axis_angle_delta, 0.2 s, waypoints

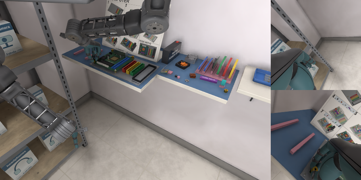R 391 83 911, -1 1 -100, 96 -27 -1, 5, tips 13 37 123, 24 56 124, 5 59 124, -10 40 62. L 74 112 632, -1 0 -100, -88 -48 1, 96, tips 15 12 123, 21 -106 124, 4 -106 125, -13 -107 122. Camera -371 -267 1364, 76 11 -64, 15 -99 0

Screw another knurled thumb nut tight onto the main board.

right position: -0.1 -0.2 0.1; rotation: -0.02 -0.01 -1.00 23.3; gripper: 0.0; thumb: 0.5 2.3 -1.0; index: -0.2 -1.0 -0.4; middle: 0.0 -1.1 -0.6; ring: 0.0 0.0 -0.3
left position: 0.1 -0.1 0.0
